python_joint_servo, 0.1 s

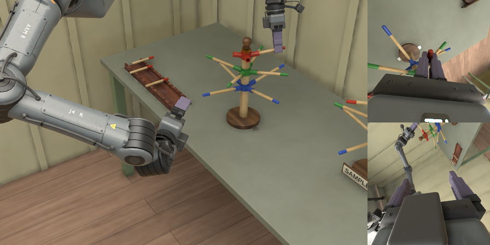R joints -35 73 7 105 -46 57 126, 311 -307 411, 11 98 -18, -33 -13 -93, 94. L joints 69 49 -88 74 -57 7 -59, 571 293 300, 14 -35 -93, 10 -92 37, 10. Torso joints 618. Base. Camera 494 -1316 1156, -13 79 -59, 99 14 -3
right.servo_j([-0.613, 1.270, 0.114, 1.834, -0.799, 0.995, 2.200])
right.gripper.move(0.094)
left.servo_j([1.212, 0.849, -1.544, 1.296, -0.997, 0.119, -1.032])
left.gripper.move(0.010)
torso.move(0.618)
base.move(0.000, 0.000, 0.000)

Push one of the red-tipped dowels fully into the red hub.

right.servo_j([-0.632, 1.268, 0.129, 1.837, -0.803, 0.994, 2.196])
left.servo_j([1.200, 0.853, -1.553, 1.305, -1.010, 0.129, -1.038])
left.gripper.move(0.000)
